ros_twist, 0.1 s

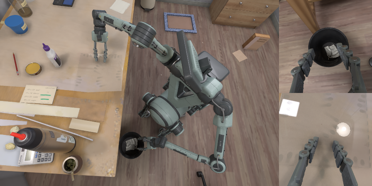R 402 -490 925, 40 36 -84, 67 -74 0, 40. L 505 59 474, 42 -39 -82, -67 -74 0, 62. Camera 631 47 1682, -32 -24 -92, -75 66 8

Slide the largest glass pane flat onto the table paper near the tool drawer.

right_twist: {linear: {x: -0.114, y: -0.142, z: -0.001}, angular: {x: -0.02, y: 0.01, z: -0.16}}
right_gripper: {position: 0.040}
left_twist: {linear: {x: 0.000, y: 0.000, z: 0.000}, angular: {x: 0.00, y: 0.00, z: 0.00}}
left_gripper: {position: 0.062}
